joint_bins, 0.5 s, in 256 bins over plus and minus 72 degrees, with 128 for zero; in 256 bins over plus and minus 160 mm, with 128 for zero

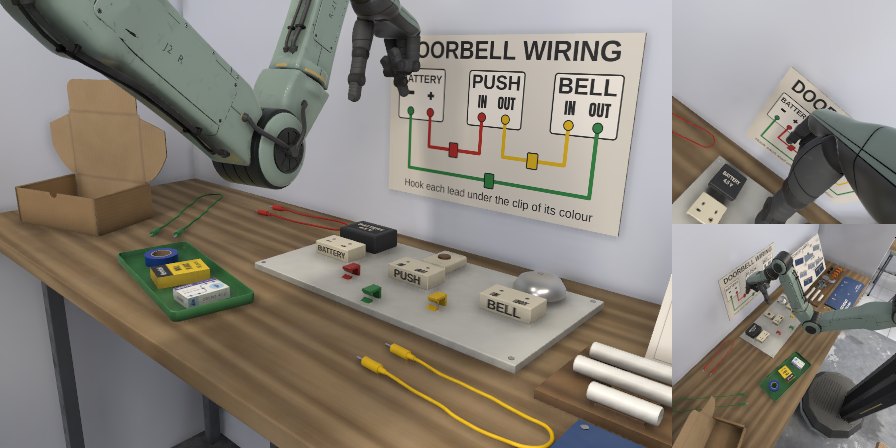R joints -9 46 107 -6 -115 4, 709 96 302, 0 0 -100, 100 0 0, 81, tips 20 -13 147, 20 121 150, 8 53 95, -13 48 82. Torso joints 641. Camera -110 -547 377, 71 65 -29, 67 -74 0

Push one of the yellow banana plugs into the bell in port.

133 113 149 133 135 128 149 128 136 129 128 116 130 128 127 124 128 128 128 128
